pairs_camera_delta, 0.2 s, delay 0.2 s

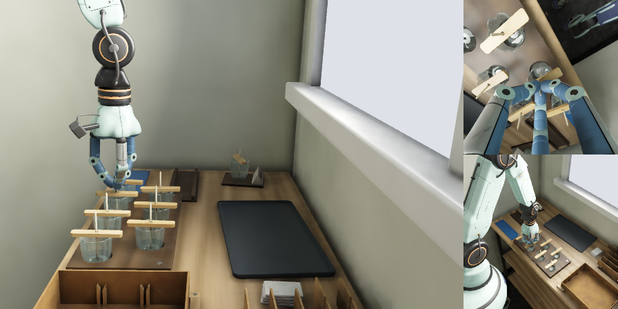R -222 50 929, -5 96 26, -48 -25 84, 0, tips 0 -8 147, 7 4 146, -7 4 146. Base. Camera 390, 4 -96 -26

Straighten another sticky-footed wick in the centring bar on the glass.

position x=+0 y=+9 z=+2 rotation rx=+0.0 ry=+0.0 rz=-0.1 thumb thumb_x=+0 thumb_y=+4 thumb_z=-2 index index_x=-3 index_y=-2 index_z=-2 middle middle_x=+4 middle_y=-2 middle_z=-2
